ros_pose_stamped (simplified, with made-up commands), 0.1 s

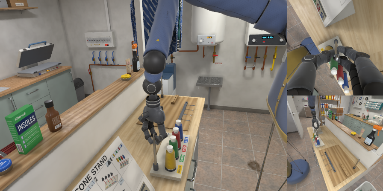R 623 75 1057, -1 0 -100, 88 -47 -1, 0, tips 0 -11 176, 15 15 178, -15 4 176. Base. Camera 376 784 1600, 35 -85 -39, -94 -35 -7
pose: {position: {x: 0.6228, y: 0.0753, z: 1.0572}, orientation: {x: -0.858, y: -0.514, z: 0.001, w: 0.003}}
gripper: {position: 0.0000}
thumb: {thumb_x: 0.0000, thumb_y: -0.0108, thumb_z: 0.1756}
index: {index_x: 0.0152, index_y: 0.0147, index_z: 0.1778}
middle: {middle_x: -0.0152, middle_y: 0.0043, middle_z: 0.1760}
base: {forward: 0.0000, left: 0.0000, turn_left: 0.000}

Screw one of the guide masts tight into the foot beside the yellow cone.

pose: {position: {x: 0.6206, y: 0.0777, z: 1.0570}, orientation: {x: -0.950, y: -0.312, z: 0.003, w: -0.002}}
thumb: {thumb_x: 0.0000, thumb_y: -0.0018, thumb_z: 0.1726}
index: {index_x: 0.0152, index_y: 0.0064, index_z: 0.1749}
middle: {middle_x: -0.0152, middle_y: 0.0003, middle_z: 0.1750}
base: {forward: 0.0001, left: -0.0001, turn_left: -0.001}
